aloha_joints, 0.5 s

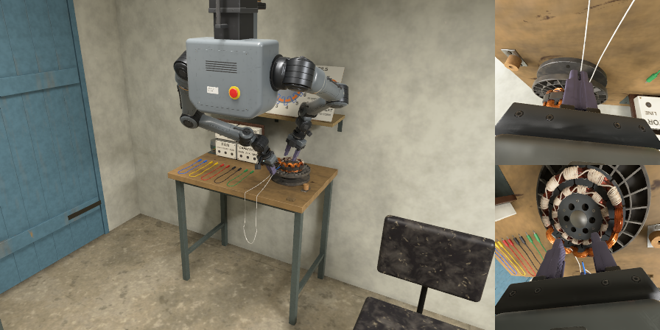R joints 69 13 -102 63 -49 0 -34, 542 -10 140, 5 33 -94, -13 -93 -34, 44. L joints 29 28 -81 96 -10 -63 81, 413 30 89, 49 -11 -87, 21 98 0, 3. Torso joints 596. Base. Camera -1243 -782 869, 80 47 -37, 50 -86 0
[0.511, 0.480, -1.416, 1.684, -0.180, -1.096, 1.422, 0.03, 1.206, 0.233, -1.789, 1.097, -0.848, 0.004, -0.594, 0.46, 0.596, 0.000, 0.000, 0.000]

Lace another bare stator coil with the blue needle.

[0.521, 0.441, -1.361, 1.618, -0.242, -1.069, 1.424, 0.00, 1.198, 0.219, -1.793, 1.071, -0.840, 0.009, -0.602, 0.14, 0.596, 0.000, 0.000, 0.000]
